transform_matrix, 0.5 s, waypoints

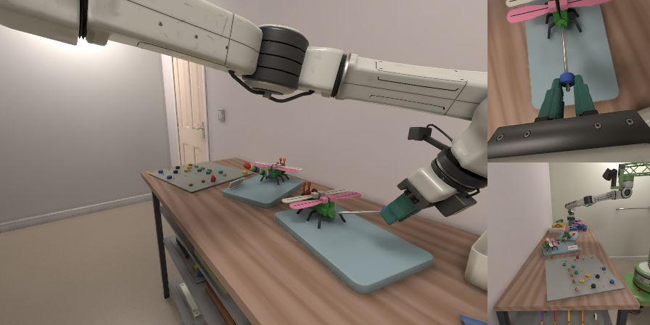R 910 34 124, -7 60 -80, 99 11 0, 20. Base. Camera 524 -268 325, 26 94 -23, 96 -27 -1
matrix: -0.090 0.994 -0.066 0.910 0.794 0.111 0.597 0.034 0.601 0.001 -0.799 0.124; gripper: 0.020
base: 0.000 0.000 0.000

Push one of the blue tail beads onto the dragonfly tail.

matrix: -0.087 0.994 -0.068 0.910 0.793 0.110 0.599 0.035 0.603 -0.002 -0.798 0.124; gripper: 0.033
base: 0.000 0.000 -0.001
